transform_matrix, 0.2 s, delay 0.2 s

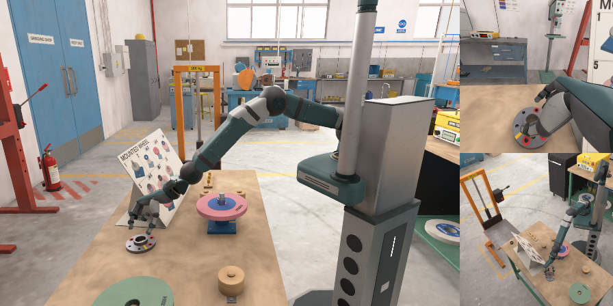R 235 755 62, -35 50 -79, 82 58 0, 35, tips 15 12 124, 15 81 126, 6 44 74. Base. Camera -600 920 572, 82 -49 -31, -51 -86 0
matrix: -0.457 0.817 -0.352 0.235 0.645 0.577 0.501 0.755 0.612 0.002 -0.790 0.062; gripper: 0.035; thumb: 0.015 0.012 0.124; index: 0.015 0.081 0.126; middle: 0.006 0.044 0.074
base: 0.000 0.000 0.000

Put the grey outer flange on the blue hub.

matrix: -0.458 0.816 -0.352 0.235 0.645 0.578 0.501 0.753 0.612 0.003 -0.791 0.050; index: 0.015 0.082 0.126
